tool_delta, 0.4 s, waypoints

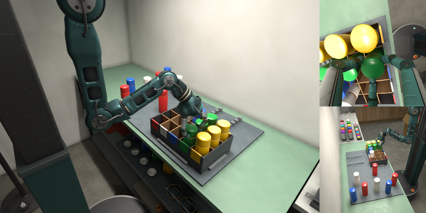R 130 471 585, 15 99 -1, -98 15 10, 48, tips 0 -31 152, 29 17 153, -28 16 153. Base. Camera 632, 0 52 85, 100 0 0

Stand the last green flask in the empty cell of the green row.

R500500499502500500511t500492500i506504500m494504500 B500500500
